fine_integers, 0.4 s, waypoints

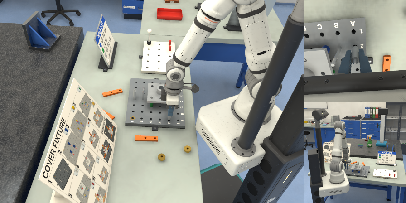R 216 299 924, 0 0 -100, -89 46 0, 15. Base. Camera -497 773 1816, 63 -34 -70, -44 -90 4
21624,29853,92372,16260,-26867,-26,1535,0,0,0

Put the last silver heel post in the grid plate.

21646,29882,92219,16295,-26861,57,728,78,1,4
